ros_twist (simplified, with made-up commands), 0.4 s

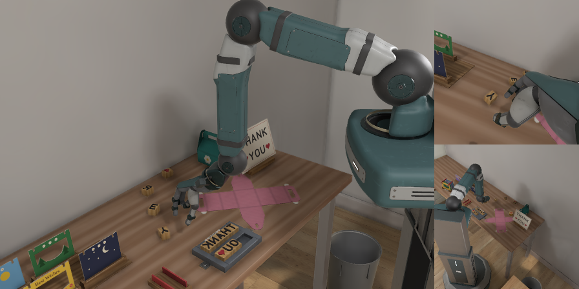R 560 -123 69, 27 27 -92, 72 -69 0, 26, tips 15 18 124, 15 76 126, 6 44 74. Base. Camera 347 900 811, 9 -89 -45, -100 -9 -3

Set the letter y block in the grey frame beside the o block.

twist: {linear: {x: 0.052, y: -0.023, z: -0.024}, angular: {x: 0.04, y: -0.02, z: -0.07}}
gripper: {position: 0.027}
thumb: {thumb_x: 0.000, thumb_y: 0.000, thumb_z: 0.000}
index: {index_x: 0.000, index_y: 0.000, index_z: 0.000}
middle: {middle_x: 0.000, middle_y: 0.000, middle_z: 0.000}
cmd_vel: {linear: {x: 0.000, y: 0.000}, angular: {z: 0.000}}
